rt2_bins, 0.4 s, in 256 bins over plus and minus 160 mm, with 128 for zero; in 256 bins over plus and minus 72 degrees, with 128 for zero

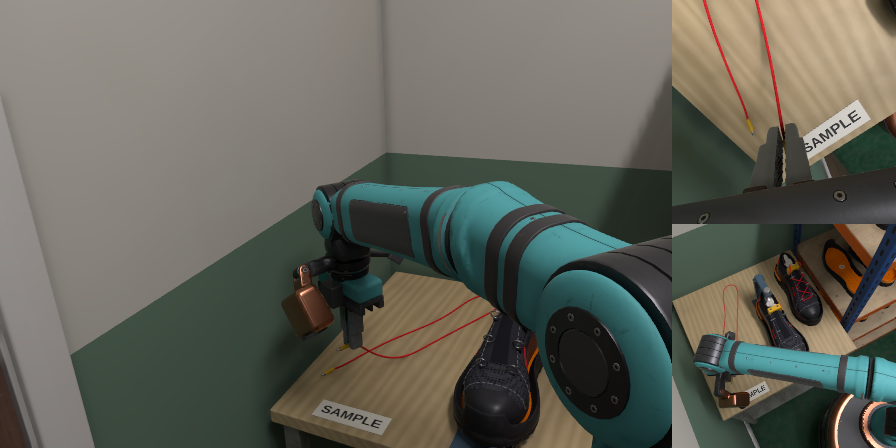R 417 586 90, 0 0 -100, -28 -96 0, 5. Camera -238 77 615, 73 58 -36, 61 -79 -7

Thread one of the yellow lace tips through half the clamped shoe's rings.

0 137 99 161 133 129 75 255
